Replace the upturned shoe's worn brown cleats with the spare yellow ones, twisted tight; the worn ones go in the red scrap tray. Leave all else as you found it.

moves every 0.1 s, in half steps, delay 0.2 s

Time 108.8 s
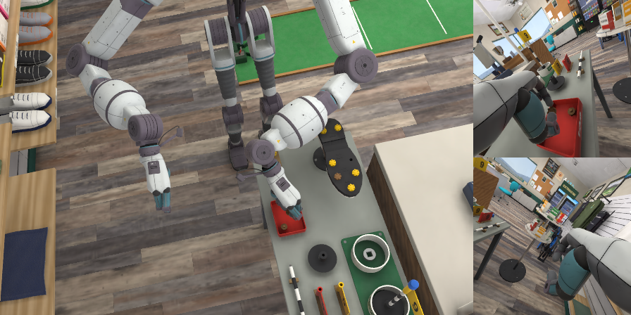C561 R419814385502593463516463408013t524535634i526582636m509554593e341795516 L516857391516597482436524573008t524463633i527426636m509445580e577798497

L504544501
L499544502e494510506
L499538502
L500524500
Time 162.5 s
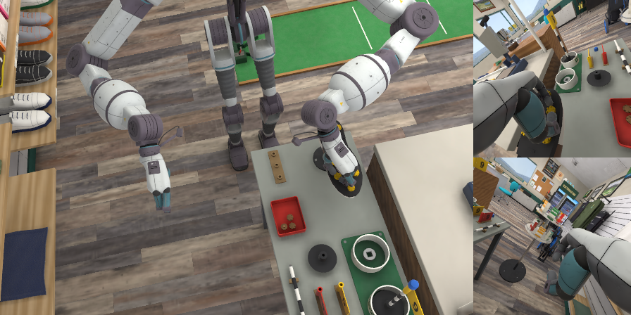C561 R419814385502593463516463408013t524535634i526582636m509554593e341795516 L556830410503600497445504583008t524463633i527425636m509445579e625765516

L497500501499588504500t501492497i502509495e544454543
L497500501499582504500i502509496
L497500501499572504500
L497500501501562503500e511454498
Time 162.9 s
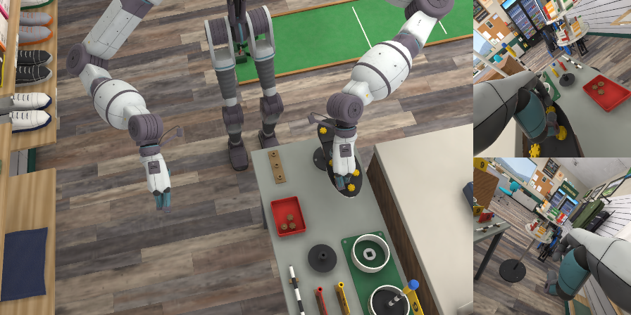C561 R419814385502593463516463408013t524535634i526582636m509554593e341795516 L556830410501600497508503600008t524463633i527425636m509445579e633755524

L497500501501558503500e505450487
L497500501499556502500
L497500501499552502500
L497500501502552501500
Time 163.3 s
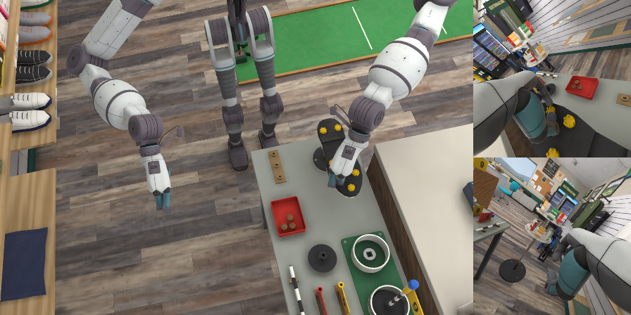C561 R419814385502593463516463408013t524535634i526582636m509554593e341795517 L556830410499600497553503585008t523463633i527425636m509445579e635746523

L497500501502554501500e486502474
L497500501500558500500
L497500501500560500500
L497500501500568500500e466522458
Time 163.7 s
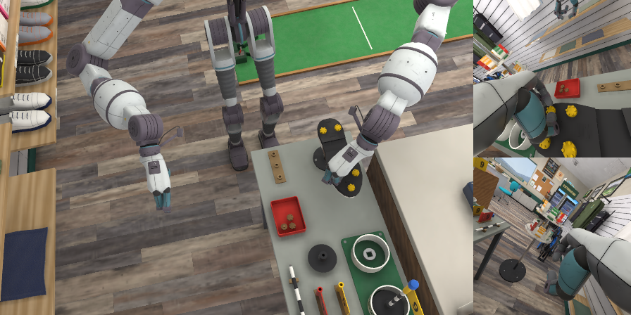C561 R419814385502593463516463408013t524535634i526582636m509554593e341795516 L555830410497600498582504557008t524463633i527425636m509445579e632747518

L497500501501580498500
L497500503501590498500
L499500504503592499500e429506419
L499500504503594497500
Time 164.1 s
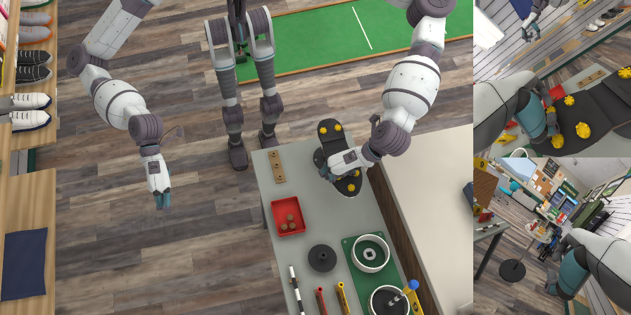C561 R419814385502593463516463408013t524535634i526582636m509554593e341795516 L555830410496600499600504506008t524463633i527425636m509445579e623752507

L499500504501594496500e420490416
L499500504501586496500
L499500502501572496500
L501500503501550496500
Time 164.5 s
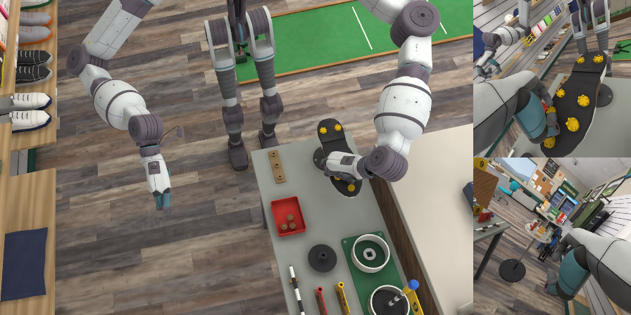C561 R419815385501593463516463408013t524535634i526582636m509554593e341795516 L555830411495600501581505441008t524464633i527426636m509445579e608751491

L499498502502524494500
L500496500
L500494500
L500494500501500498500
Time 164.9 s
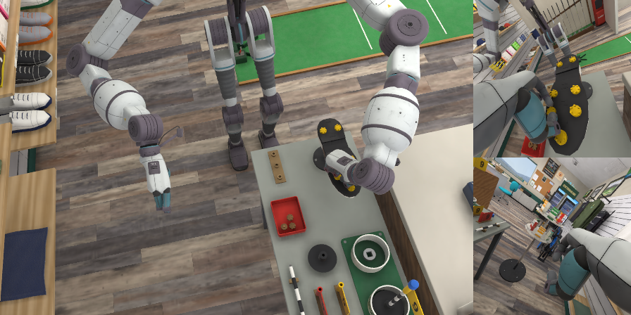C561 R419814385502593463516463408013t524535634i526582636m509554593e341795516 L555830411497600503560504420008t525464634i527426636m509445579e602751486

L500494500
Lt500489496i501509495
hold
hold
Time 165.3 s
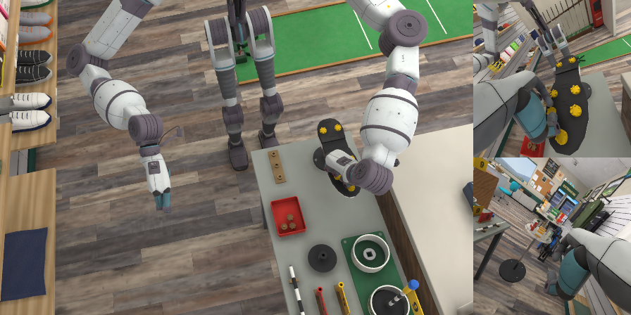C561 R419814385502593463516463408013t524535634i526582636m509554593e341795516 L555829411497600503559504420008t525464634i527426636m509445579e602751486

Lt501495498i501505498
Lt500500499i501500500
Lt500501500i500499500
hold
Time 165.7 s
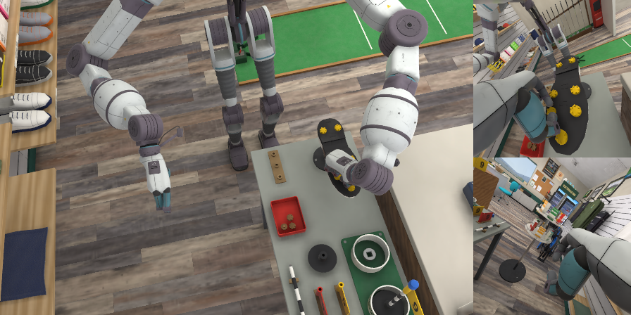C561 R419814385502593463516463408013t524535634i526582636m509554593e341795516 L555829411497600503559504420008t525463634i527426636m509445579e602750486

Lt500502500i499496500m500501503
Lt500504500i499493499m500501506
Lm500500507
Lt499501499m500500508
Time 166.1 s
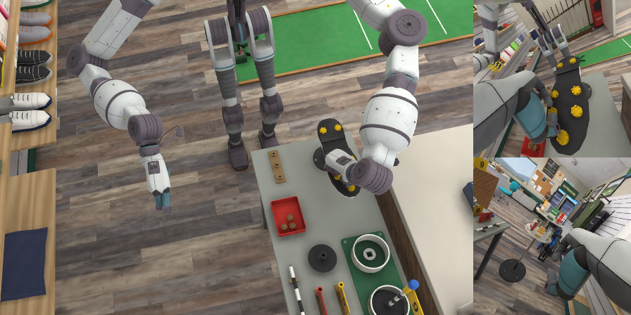C561 R419814385502593463516463408013t524535634i526582636m509554593e341795517 L555829411498600503560504420010t525465634i526423636m509445581e602750486

Lt499499499m500500507
Lt500498500m500500505
L500500500500486500500m500500503e512494507
L501500498500462500500t500499500
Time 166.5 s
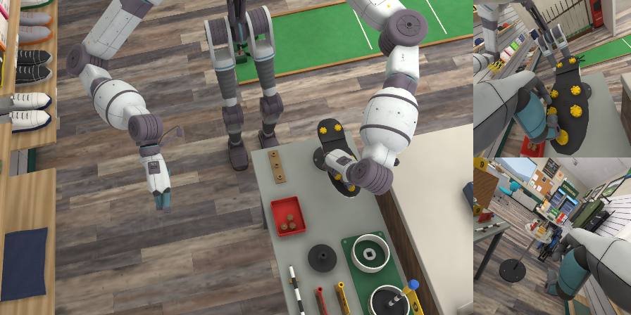C561 R419814385502593463516463408013t524535634i526582636m509554593e341795516 L555829411498600503560504420014t524466633i526419635m509446590e602750486

L503498499500432500500
L503498499499406502500e578510573
L502498501499392502500
L502498501497390503500e590498598
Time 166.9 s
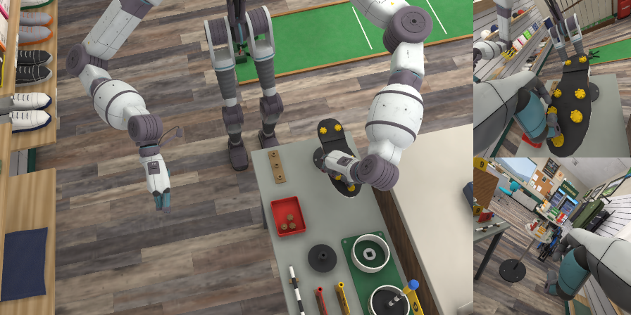C561 R419815384502593463516463408013t524535634i526582636m509554593e341795516 L555829410498600503584503446013t524465633i526418635m509446592e612751495

L502498501497398503500
L501496498496412505500
L498498499496422505500e549470558
L500500500497430503500
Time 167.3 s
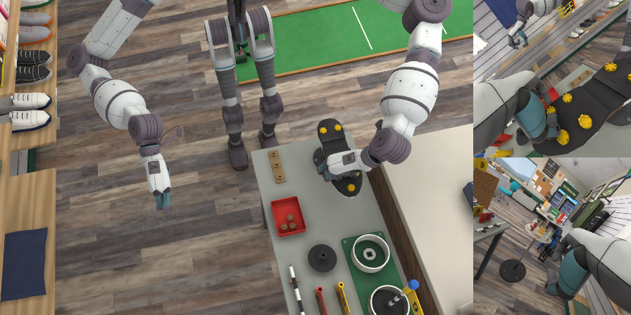C561 R419814385502593463516463409013t524535634i526582636m509554593e341795517 L556829410498600500598502520013t524465633i526418635m509446592e628750512

L500496500497438503500e530456530
L499500502497446501500
L499498502497448501500e515488523
L499498502497448501500e511526529
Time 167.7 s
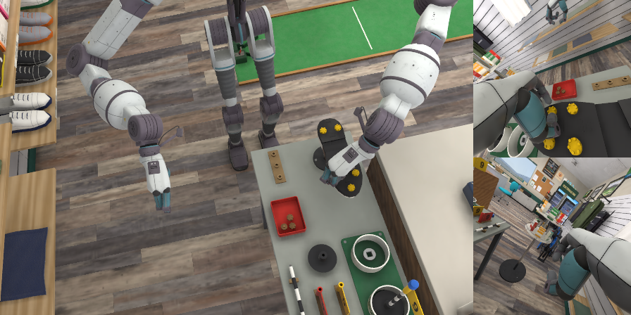C561 R419815385502593463516463408013t524535634i526582636m509554593e341795516 L556829410498600499576503565013t524465633i526418635m509446592e634741518

L499502502499446502500e506558532
L502502501498444499500e499578532
L503498499498440499500
L501498498498436499500
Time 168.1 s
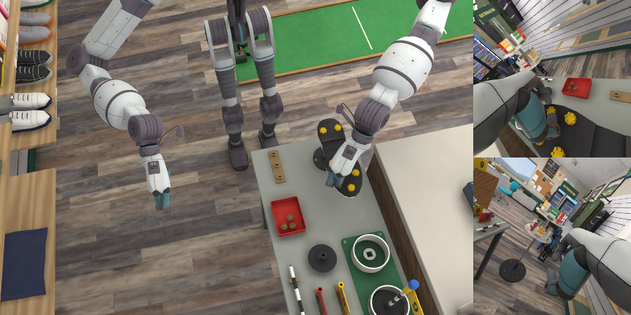C561 R419815385502593463516463408013t524535634i526582636m509554593e341795517 L556829410498600498545503589013t524465633i526418635m509446592e635751524

L499498497499428497500
L500502500499420497500
L500500500499412497500
L500500500499400497500e440552442
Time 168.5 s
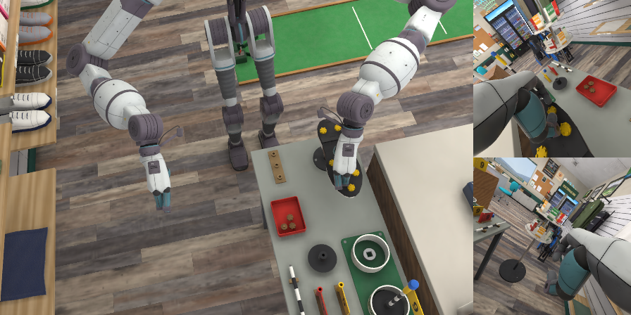C561 R419814385502593463516463408013t524535634i526582636m509554593e341795516 L556829410499600497496503600013t524465633i526418635m509446592e631761524

L497502501501400496500
L497504501501420496500e440526436
L497506501501444496500
L500502500501464496500e468506465
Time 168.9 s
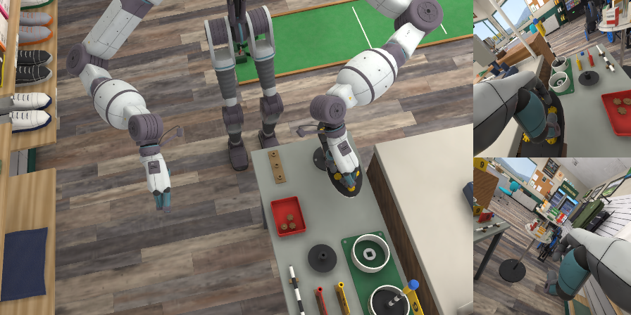C561 R419814385502593463516463408013t524535634i526582636m509554593e341795516 L556829410500600497433502574013t524465633i526418635m509446592e620770512

L499504502501480496500
L500500500501492496500
hold
L500500500
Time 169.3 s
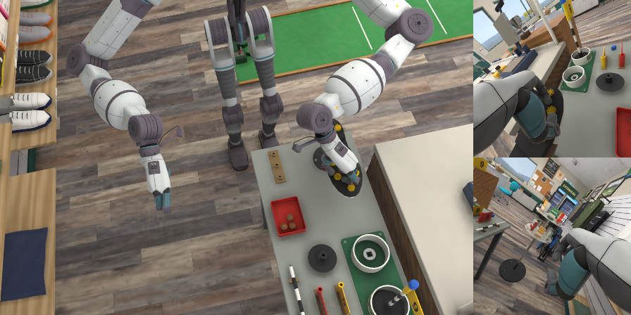C561 R419814385502593463516463408013t524535634i526582636m509554593e341795516 L556830410502600497418504557013t524465633i526418635m509446592e615771508

hold
Lt500498500i500503500
Lt500496500i501505500
Lt500496500i501505500
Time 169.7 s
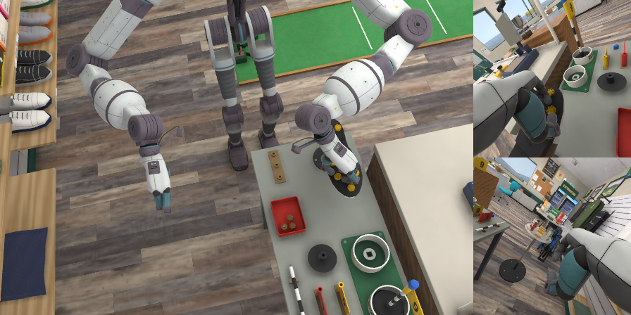C561 R419814385502593463516463408013t524535634i526582636m509554593e341795516 L556830410503600498418504556012t524465633i526419635m509446592e615771507

Lt500497500i501505500
Lt500503500i500505500
Lt500499498i500503498
Lt501487493i502513492m500500497
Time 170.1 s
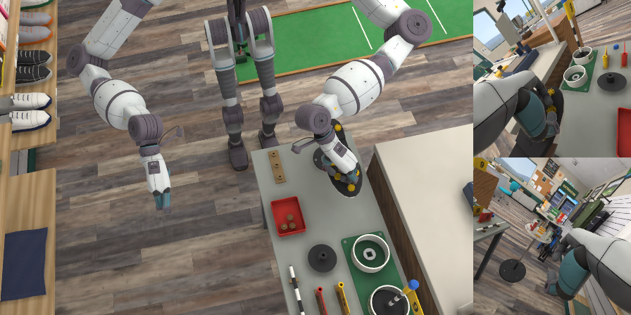C561 R419814385502593463516463408013t524535634i526582636m509554593e341795516 L556830410503600498418504556007t524463634i527425636m509446592e615771507

Lt503476488i505522486m500501496
L498500499500510500500t504472485i506525483m500500496
L498500499500532500500t504471485i506527483m500500496
L500502500500558500500i506528482m500500496
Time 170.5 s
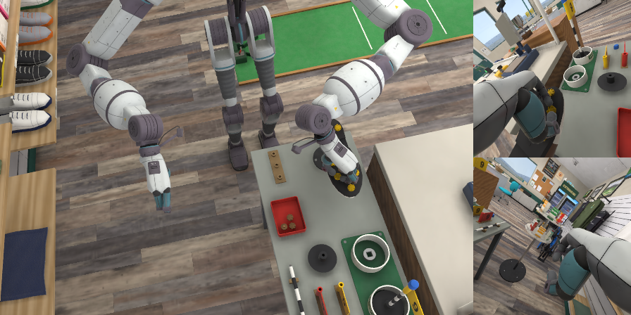C561 R419814385502593463516463408013t524535634i526582636m509554593e341795516 L556830410503600498419504559006t524462633i526425635m509446589e616771508

L501502498500582500500t504471484m500500496e563460555
L498502499500596500500m500500496
L498502499499600502500e559450560
L498502499499596502500i506528481m500500496
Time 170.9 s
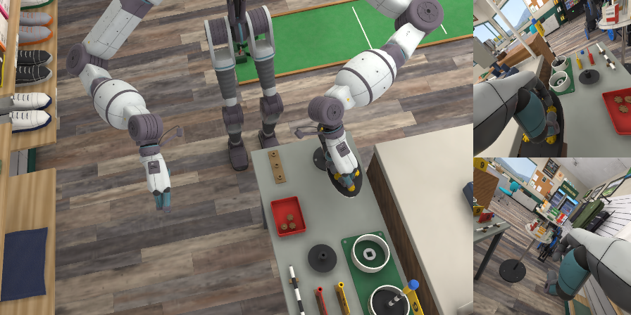C561 R419814385502593463516463408013t524535634i526582636m509554593e341795517 L556830410503600497463503593006t524462634i527425636m509446583e627763518

L497502501499584502500
L497502501499574504500
L496502501499566504500m500498499e515456501
L497502501499558502500e507450488
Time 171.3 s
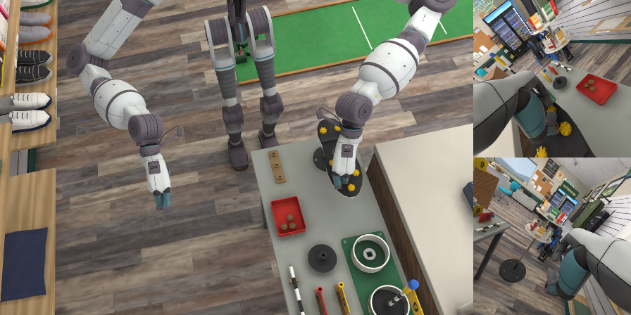C561 R419814385502593463516463408013t524535634i526582636m509554593e341795517 L556830410500600497526503597006t524462634i526425636m509446580e634754525

L497502501499554502500
L497502501500552500500
L497502501502552501500
L497502501502552501500e487502476
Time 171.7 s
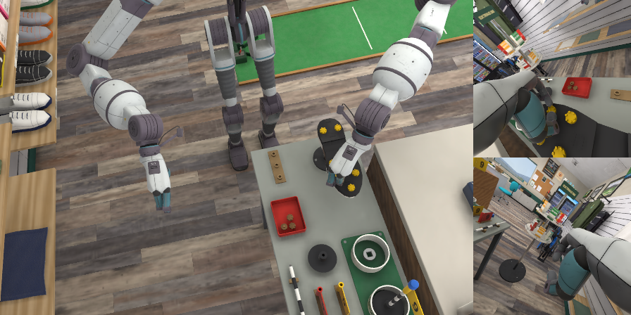C561 R419814385502593463516463408013t524535634i526582636m509554593e341795516 L556830410498600497563504577007t524462634i526425636m509444579e635746522

L497502501500554500500
L497502501500556500500e479518471
L497502501500566500500
L497502503500578500500
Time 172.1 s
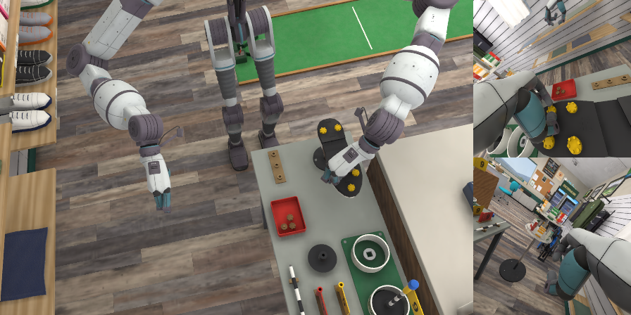C561 R419814385502593463516463408013t524535634i526582636m509554593e341795516 L556830410497600498589504546007t524462634i526425636m509444579e631748517

L497502503503588499500e442518430
L497502503503596499500
L497502503501600498500e419500411
L499504504501600496500
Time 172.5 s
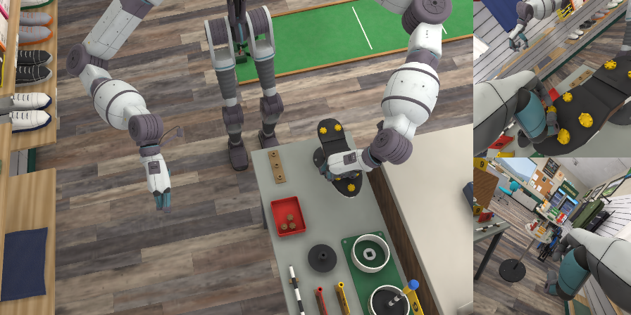C561 R419814384501593463516463408013t524535634i526582636m509554593e341795516 L555830410495600500599505484007t525462634i526425637m509444579e620753503

L499502504501592496500e420488422
L500504506503578497500
L502502507502552494500
L504502506501524496500
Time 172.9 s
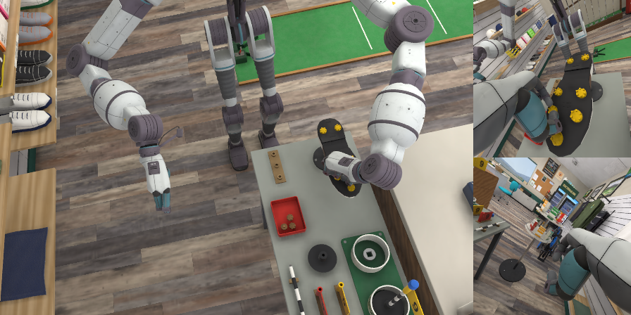C561 R418815384502593463516463408013t524535634i526582636m509554593e341795516 L555830410495600502568504427007t530462634i526426637m509444579e604751488

hold
L504504506
Lt498472484i506526481
Lt497486493i503514492
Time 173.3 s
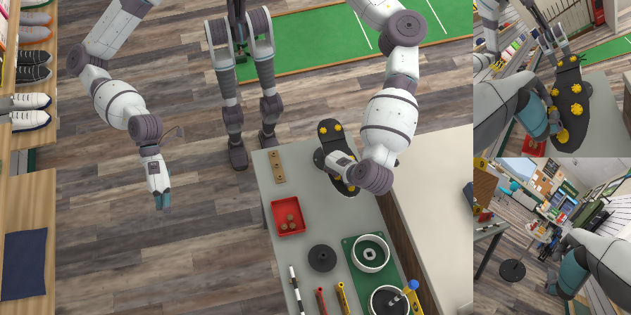C561 R419814385502593463516463408013t524535634i526582636m509554593e341795516 L555830410497600502560504420007t531462634i526426636m509444579e602751486

Lt500501500i500501500
Li500499500
hold
Lt501501500i500498500
Lt501502500i500498500
Lt500505500i499494500m500500501
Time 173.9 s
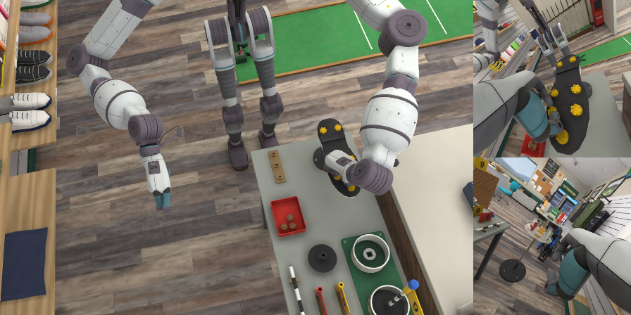C561 R419814385502593463516463408013t524535634i526582636m509554593e341795516 L555830411497600503560504420009t531464634i526425636m509444579e602751486

Lt497509501i499491499m500501506
Lt495513500i499490499m500500507
Lt493513499i499492499m500500507
Lt493510499m500500507
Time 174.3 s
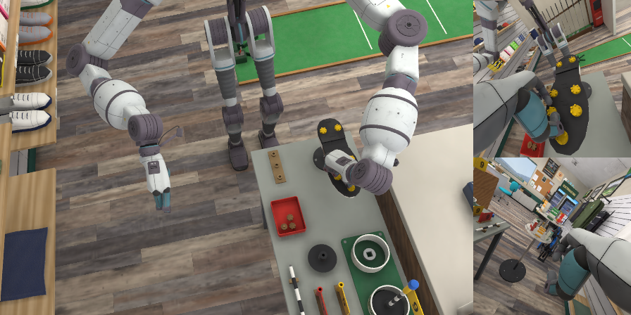C561 R419814385502593463516463408013t524535634i526582636m509554593e341795516 L555830411498600503560504420017t530469634i526417636m509445583e602750486

Lt495506499i500499500m500501506
L501502496
L501498496t498502500
L501488498t498500500m499500501
